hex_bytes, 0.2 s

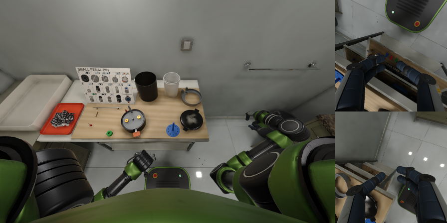R 498 606 303, 15 94 32, 45 22 -87, 24, tips 0 -21 145, 12 20 146, -12 20 146. L -118 803 126, 27 92 27, -90 34 -27, 23, tips 0 20 144, 12 -20 146, -12 -20 146. Base. Head 0 58. Camera 1643, 0 85 53, 100 0 0

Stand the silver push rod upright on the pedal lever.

800800800800800800CDF80080080080080080080080080061566E70C9256455CEDAF80082980D8007EC8048007EC804800800800800800
